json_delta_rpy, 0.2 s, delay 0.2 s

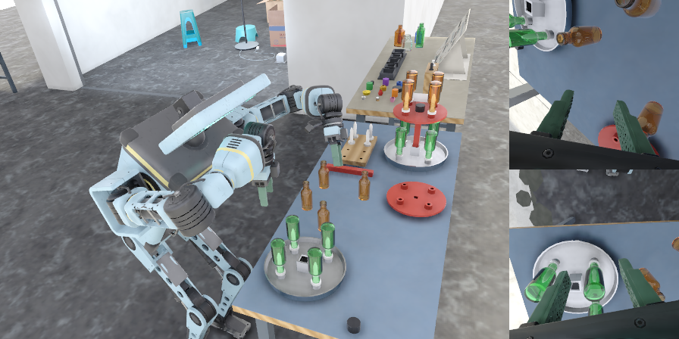R 392 17 221, 1 0 -100, -35 94 0, 60. L 482 322 186, 37 -46 -81, -20 81 -55, 50. Base. Camera 1033 -816 995, -53 65 -54, 81 57 -11

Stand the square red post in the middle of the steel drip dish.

{"left": {"position": {"x": -17.3, "y": 43.8, "z": -18.9}, "rotation": {"roll": 8.1, "pitch": -2.1, "yaw": -0.3}}}
